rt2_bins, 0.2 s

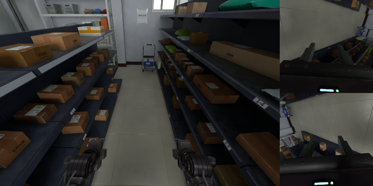R 451 -189 872, 70 0 -71, -71 0 -70, 60. L 452 191 873, 71 0 -70, 70 0 71, 60. Base. Head 0 34. Camera 139 0 1425, 82 0 -57, 0 -100 0

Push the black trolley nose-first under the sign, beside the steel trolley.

0 128 128 128 128 128 128 116 128 128 128 128 128 128 117 109 128 128 128 128
